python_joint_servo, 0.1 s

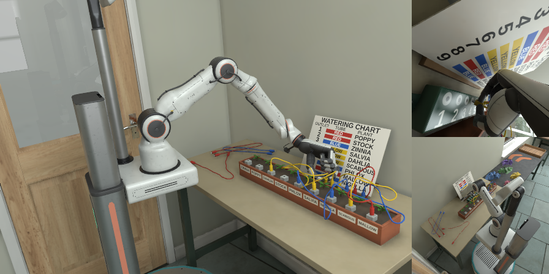R joints 6 54 89 105 -56 -91, 695 -278 854, -30 -67 -68, 91 -40 0, 0, tips 23 51 155, 26 78 157, 9 64 89, -15 61 80, -31 60 72. Torso joints 589. Base. Camera -261 -1296 1558, 36 87 -33, 90 -41 -10
arm.servo_j([0.111, 0.945, 1.559, 1.832, -0.976, -1.590])
arm.gripper.move(0.000)
arm.move_thumb(0.023, 0.051, 0.155)
arm.move_index(0.026, 0.078, 0.157)
arm.move_middle(0.009, 0.064, 0.089)
arm.move_ring(-0.015, 0.061, 0.080)
arm.move_little(-0.031, 0.060, 0.072)
torso.move(0.589)
base.move(0.000, 0.000, 0.000)

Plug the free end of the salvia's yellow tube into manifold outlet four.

arm.servo_j([0.101, 0.951, 1.552, 1.843, -0.982, -1.591])
arm.move_thumb(0.026, 0.063, 0.150)
arm.move_index(0.029, 0.066, 0.150)
arm.move_middle(0.009, 0.063, 0.088)
arm.move_ring(-0.015, 0.062, 0.080)
